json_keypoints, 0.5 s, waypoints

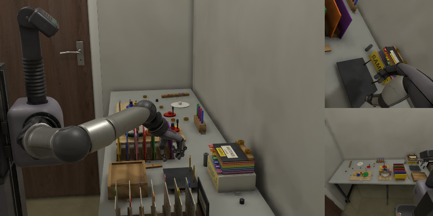R 480 -145 115, 0 1 -100, 95 31 0, 35, tips 13 16 105, 20 63 105, 6 63 105, -8 34 56. Base. Camera 289 -1302 655, 13 94 -30, 99 -14 -1
{"arm": {"points": [480.4, -145.4, 235.2, 454.0, -153.1, 115.2, 506.0, -135.9, 115.2], "thumb": [12.5, 15.8, 104.6], "index": [19.6, 63.0, 105.2], "middle": [5.5, 63.3, 105.4], "ring": [-8.5, 34.0, 55.7]}, "base": [0.0, 0.0, 0.000]}

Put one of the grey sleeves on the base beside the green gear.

{"arm": {"points": [515.4, -246.2, 195.4, 488.7, -252.4, 75.5, 541.7, -238.8, 75.4], "thumb": [12.7, 15.6, 104.6], "index": [19.6, 63.1, 105.2], "ring": [-8.4, 34.2, 55.8]}}
